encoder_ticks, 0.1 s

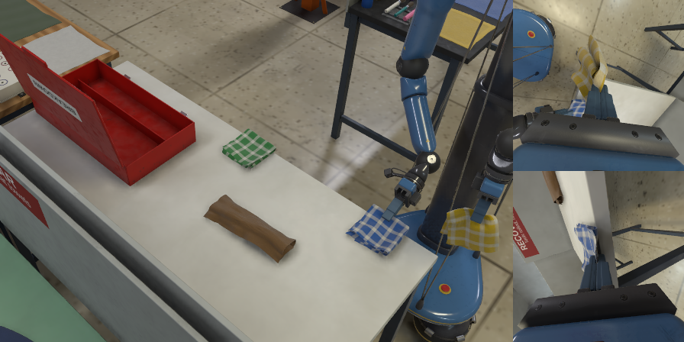R joints -52 -15 75 -84 -46 19, 409 -54 12, 91 1 -41, -41 0 -91, 3. L joints -12 -11 131 -7 -104 -69, 400 176 202, 29 6 -96, 94 19 30, 3. Torso joints 828. Base. Camera 1483 331 1305, -52 -45 -72, -67 74 3
1457,1883,2903,1094,1524,2261,3,1915,1922,3539,1968,865,1259,3,828,0,0,2048

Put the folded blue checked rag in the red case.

1457,1883,2903,1094,1524,2261,0,1915,1922,3539,1968,866,1260,0,828,0,0,2048
